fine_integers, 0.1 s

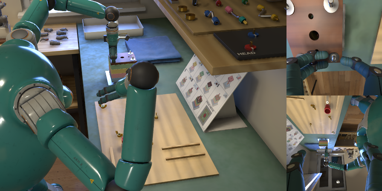R 302 -243 332, 8 76 -64, -100 10 -1, 126, tips 0 -75 146, 12 74 147, -12 74 147. L 496 399 125, -1 0 -100, -32 -95 1, 23, tips 0 21 130, 12 -20 131, -12 -19 130. Base. Camera -23 -1096 877, 35 78 -52, 91 -42 0
30242,-24287,33192,-16058,17660,7432,12610,0,-7493,14557,1151,7368,14672,-1152,7370,14671,49578,39859,12471,30935,-5108,-167,2333,0,2092,12964,1152,-1968,13051,-1151,-1933,13032,0,0,0

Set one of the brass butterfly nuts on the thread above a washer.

30228,-24292,33195,-16058,17659,7432,12610,0,-7487,14559,1151,7360,14675,-1152,7360,14675,49237,39327,13971,30913,-5243,-168,2341,0,2085,12974,1152,-1908,13045,-1151,-1909,13027,0,3,0
